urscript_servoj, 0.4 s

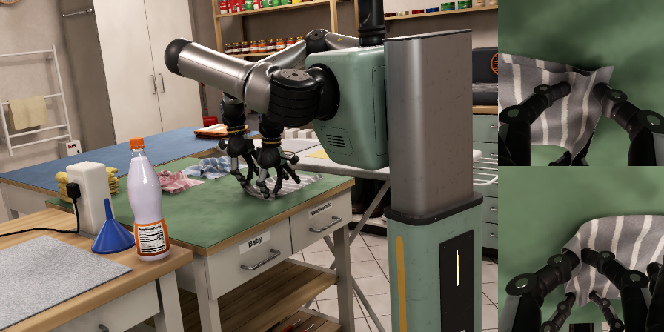R joints 109 -17 -121 64 -66 37 -113, 521 118 901, -10 -3 -99, 26 -96 0, 0, tips 0 -9 145, 23 86 142, 0 6 146, -23 78 145. L joints 111 22 -116 127 -68 -1 117, 415 94 879, 12 3 -99, -26 97 0, 21, tips 0 21 145, 23 -103 129, 0 -18 146, -23 -103 129. Torso joints 685. Base. Camera -897 942 1347, 84 -50 -24, -53 -84 -10
servoj([1.9045, -0.2975, -2.1157, 1.1246, -1.1533, 0.6541, -1.9699]) # right
rq_move(255) # right
set_thumb([0.000, -0.009, 0.145]) # right
set_index([0.023, 0.086, 0.142]) # right
set_middle([0.000, 0.006, 0.146]) # right
set_ring([-0.023, 0.078, 0.145]) # right
servoj([1.9399, 0.3772, -2.0275, 2.2112, -1.1788, -0.0172, 2.0348]) # left
rq_move(213) # left
set_thumb([0.000, 0.021, 0.145]) # left
set_index([0.023, -0.103, 0.129]) # left
set_middle([0.000, -0.018, 0.146]) # left
set_ring([-0.023, -0.103, 0.129]) # left
set_torso([0.685])
set_base([0.000, 0.000, 0.0000])

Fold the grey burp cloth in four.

servoj([1.9054, -0.2980, -2.1155, 1.1240, -1.1540, 0.6550, -1.9700]) # right
set_thumb([0.000, 0.003, 0.140]) # right
set_middle([0.000, -0.012, 0.138]) # right
servoj([1.9324, 0.3779, -2.0326, 2.2100, -1.1736, -0.0273, 2.0323]) # left
rq_move(255) # left
set_thumb([0.000, 0.014, 0.144]) # left
set_middle([0.000, -0.011, 0.146]) # left
set_ring([-0.023, -0.104, 0.129]) # left
set_base([0.000, 0.000, 0.0002])
